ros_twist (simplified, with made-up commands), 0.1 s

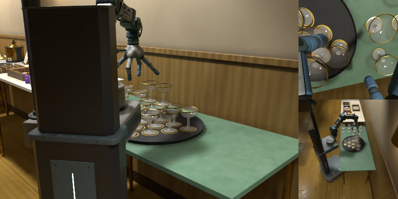R 660 44 926, -1 0 -100, 99 -15 -1, 106, tips 0 -62 157, 126 0 136, 0 62 157, -126 0 136. Base. Camera -918 -350 1227, 95 19 -26, 19 -98 -2

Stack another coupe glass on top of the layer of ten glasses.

twist: {linear: {x: 0.108, y: 0.171, z: -0.108}, angular: {x: 0.00, y: 0.00, z: 0.47}}
gripper: {position: 0.105}
thumb: {thumb_x: 0.000, thumb_y: 0.000, thumb_z: 0.000}
index: {index_x: 0.000, index_y: 0.000, index_z: 0.000}
middle: {middle_x: 0.000, middle_y: 0.000, middle_z: 0.000}
ring: {ring_x: 0.000, ring_y: 0.000, ring_z: 0.000}
cmd_vel: {linear: {x: 0.000, y: 0.000}, angular: {z: 0.00}}
